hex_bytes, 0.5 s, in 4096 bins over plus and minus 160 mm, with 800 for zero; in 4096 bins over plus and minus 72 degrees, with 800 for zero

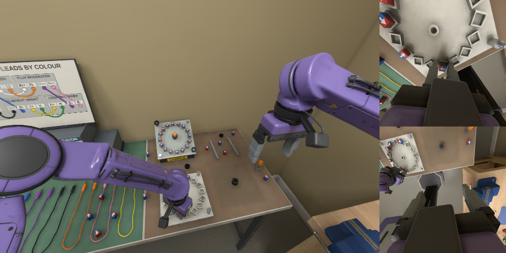R 222 312 275, 0 100 0, 98 0 20, 94. L -43 620 247, 0 100 0, 83 0 -56, 25. Base. Camera 653, 0 62 79, 100 0 0

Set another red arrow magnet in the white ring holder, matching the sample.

8008008008008008000007B77A36E07FD7FF848C74800800800
